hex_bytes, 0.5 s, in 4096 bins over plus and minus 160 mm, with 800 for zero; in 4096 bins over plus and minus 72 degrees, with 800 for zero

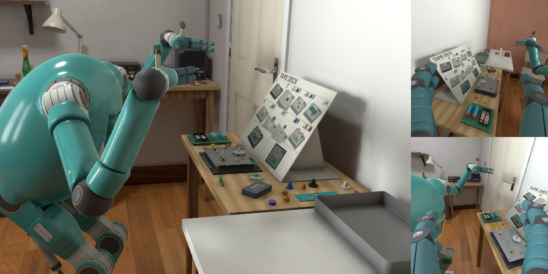R -103 189 1210, 6 7 100, 99 -11 -5, 126, tips 0 -75 146, 12 74 147, -12 74 147. L -38 162 1762, 50 7 -87, -87 0 -50, 126, tips 0 75 145, 12 -74 147, -12 -74 147. Base. Camera 497, 1 28 96, 100 -2 0

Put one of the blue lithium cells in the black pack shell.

6B78BAAF57746F88B33CD8008DA8048006EE8058006EE805800800800800800800000800800800800800800800800800800800800
